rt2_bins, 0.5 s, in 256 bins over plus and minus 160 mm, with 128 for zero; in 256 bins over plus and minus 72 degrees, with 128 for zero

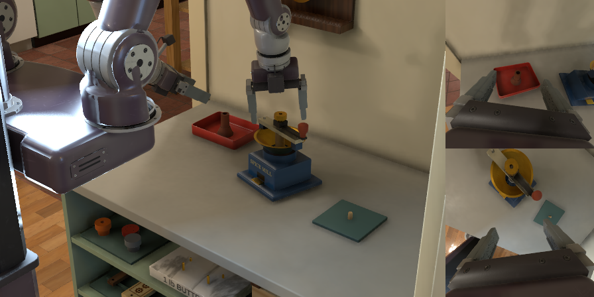R 476 -216 238, 16 1 -99, 61 -79 9, 94. L 627 153 149, 75 -38 -54, -45 -90 0, 94. Base. Camera -704 -1054 896, 68 57 -46, 64 -77 -2

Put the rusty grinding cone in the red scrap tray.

0 106 109 132 130 120 122 0 128 128 128 128 128 128 0 128 128 128
